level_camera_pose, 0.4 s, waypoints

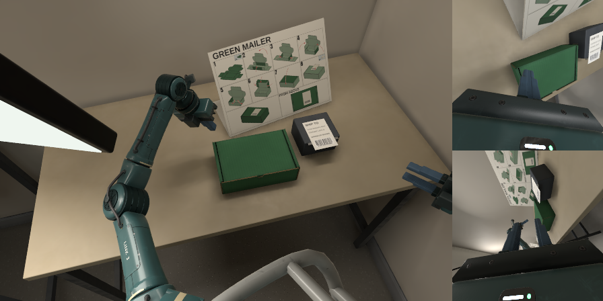R 428 688 394, -71 16 68, 9 99 -14, 30. L -90 700 584, 39 91 13, 89 -33 -31, 0. Base. Camera 857, -5 82 57, 100 7 0
R607672348429516568509599486030 L478675396539591513589467469000 B500500500

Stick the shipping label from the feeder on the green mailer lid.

R607672349429516568509599486030 L477675396539591513589467469000 B495504487
